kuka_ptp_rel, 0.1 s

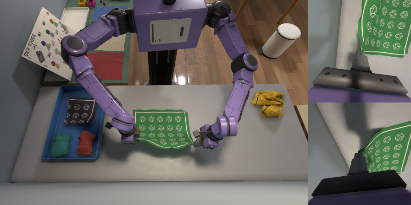R joints 111 38 54 84 -55 -70 -24, 612 -225 957, 18 6 -98, -97 14 -17, 2. L joints 74 22 111 61 56 92 -91, 655 80 956, 12 -36 -92, -98 11 -17, 2. Torso joints 779. Base. Camera 784 -129 1757, -42 3 -91, 9 100 -1

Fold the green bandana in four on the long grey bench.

R: PTP_REL {A1 -0.36, A2 -0.30, A3 0.10, A4 -0.75, A5 0.17, A6 0.02, A7 -0.43}
R: GRIP(3.9)
L: PTP_REL {A1 0.37, A2 -0.86, A3 -0.06, A4 -1.55, A5 0.12, A6 0.00, A7 -0.64}
